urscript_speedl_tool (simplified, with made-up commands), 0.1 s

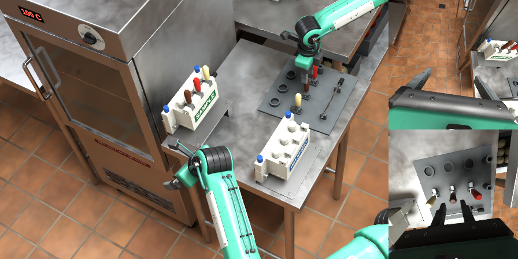R 178 1433 1243, -1 100 0, 51 1 86, 36. L -214 1232 778, -49 77 42, 65 0 76, 110. Camera 2398, -12 80 59, 99 15 0

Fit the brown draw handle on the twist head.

right: speedl(in_tool([-0.001, -0.002, 0.089, -0.09, 0.00, 0.00]), a=5)
right: rq_move(171)
left: speedl(in_tool([0.000, 0.000, 0.000, 0.00, 0.00, 0.00]), a=5)
left: rq_move(0)
